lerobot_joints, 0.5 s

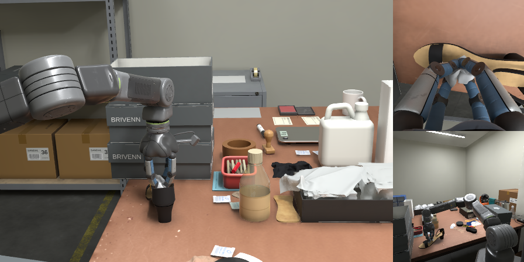R joints -129 -67 -110 85 116 -74 13, 571 -82 44, 0 0 -100, -97 -24 0, 2, tips 0 -8 149, 9 -1 149, 0 10 149, -11 1 149. Camera -157 -1075 578, 62 72 -30, 75 -66 -3
{"j1.pos": -129.5, "j2.pos": -66.6, "j3.pos": -109.8, "j4.pos": 85.4, "j5.pos": 115.9, "j6.pos": -73.9, "j7.pos": 13.3, "grip.pos": 1, "thumb_x.pos": 0.0, "thumb_y.pos": -8.0, "thumb_z.pos": 148.7, "index_x.pos": 9.0, "index_y.pos": -1.3, "index_z.pos": 149.4, "middle_x.pos": 0.1, "middle_y.pos": 10.0, "middle_z.pos": 149.2, "ring_x.pos": -11.2, "ring_y.pos": 1.4, "ring_z.pos": 149.4}

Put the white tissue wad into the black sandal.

{"j1.pos": -129.0, "j2.pos": -65.0, "j3.pos": -107.9, "j4.pos": 84.7, "j5.pos": 117.3, "j6.pos": -76.2, "j7.pos": 12.6, "grip.pos": 24, "thumb_x.pos": 0.0, "thumb_y.pos": -26.2, "thumb_z.pos": 146.7, "index_x.pos": 25.3, "index_y.pos": 0.0, "index_z.pos": 146.8, "middle_x.pos": -0.4, "middle_y.pos": 26.6, "middle_z.pos": 146.5, "ring_x.pos": -25.4, "ring_y.pos": 0.1, "ring_z.pos": 147.0}
